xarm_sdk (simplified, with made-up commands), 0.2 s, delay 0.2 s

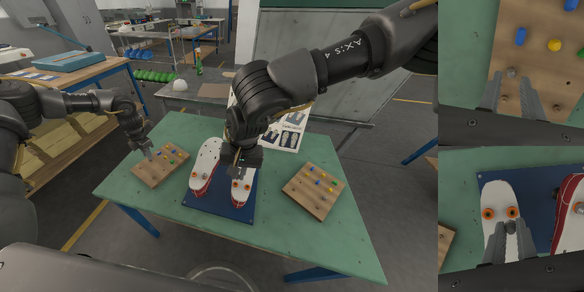R 399 -2 201, 0 0 -100, -5 100 0, 15. L 540 433 58, 0 0 -100, -44 -90 0, 25. Base. Camera 131 14 593, 70 11 -71, 16 -99 0
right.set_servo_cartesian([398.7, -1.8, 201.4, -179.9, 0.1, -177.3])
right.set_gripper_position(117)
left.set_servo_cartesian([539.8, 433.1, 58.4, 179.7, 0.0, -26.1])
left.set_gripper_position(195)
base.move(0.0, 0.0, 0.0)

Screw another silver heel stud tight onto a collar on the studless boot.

right.set_servo_cartesian([397.7, 1.1, 200.8, -180.1, 0.1, -177.5])
right.set_gripper_position(0)
left.set_servo_cartesian([539.9, 432.7, 58.5, 179.8, -0.1, -26.2])
